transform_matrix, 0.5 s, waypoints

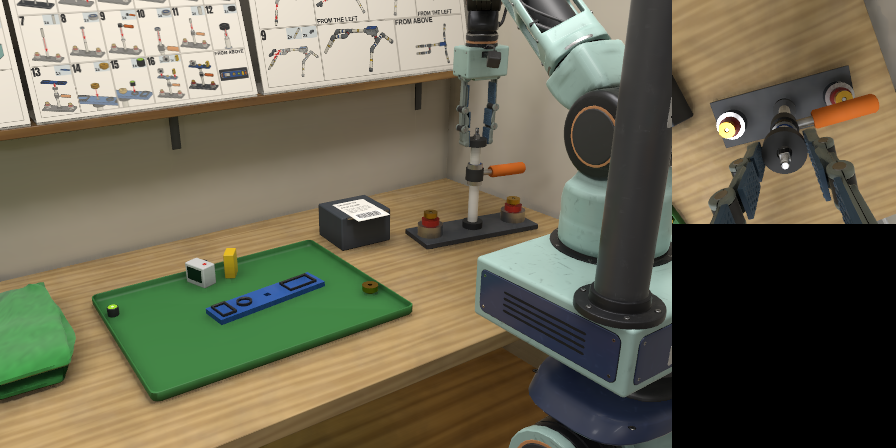R 568 -275 222, 1 0 -100, -19 -98 0, 43. Base. Camera -451 705 568, 79 -49 -36, -53 -85 -2
matrix: 0.982 -0.188 0.006 0.568 -0.188 -0.982 0.002 -0.275 0.006 -0.003 -1.000 0.222; gripper: 0.043
base: 0.000 0.000 0.000

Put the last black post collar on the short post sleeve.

matrix: 0.983 -0.182 0.003 0.569 -0.182 -0.983 0.004 -0.275 0.003 -0.004 -1.000 0.222; gripper: 0.056
